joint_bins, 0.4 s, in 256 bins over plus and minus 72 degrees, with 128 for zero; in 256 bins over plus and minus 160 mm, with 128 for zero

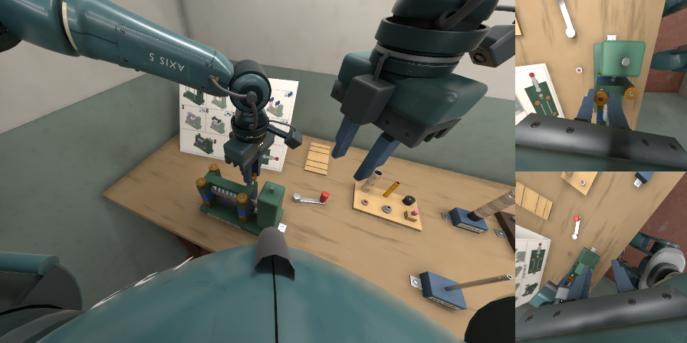R joints 152 35 -116 123 -42 79 134, 294 -117 302, 1 0 -100, -89 -45 -1, 37. L joints 122 18 -117 109 -64 67 137, 381 38 156, -1 0 -100, -85 53 1, 23. Torso joints 408. Base. Head 4 48. Camera 108 6 474, 67 5 -74, 7 -100 0

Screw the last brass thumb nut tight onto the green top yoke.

128 128 128 128 128 128 128 86 127 128 127 128 127 127 129 31 128 128 128 128 128 128
